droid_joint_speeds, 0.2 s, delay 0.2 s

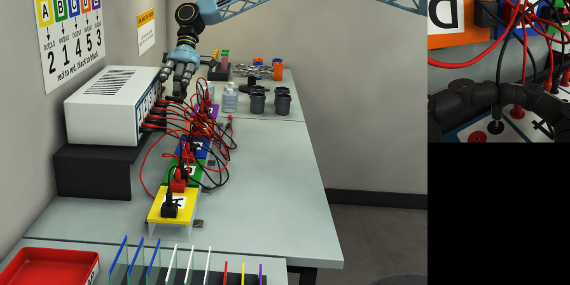R joints 27 74 53 66 -14 64 -105, 862 136 140, -17 61 -78, -31 72 63, 0, tips 0 -13 156, 30 119 162, 0 8 158, -30 126 156. Torso joints 579. Base. Camera 214 1235 550, 39 -83 -39, -90 -44 2

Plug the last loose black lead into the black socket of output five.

[-0.05, 0.03, -0.01, -0.07, 0.00, 0.02, 0.00, 1.00, 0.000, 0.000, 0.000, 0.000, 0.000, 0.000, 0.000, 0.000, 0.000, 0.000, 0.000, 0.000, 0.000, 0.000, 0.000, 0.00]
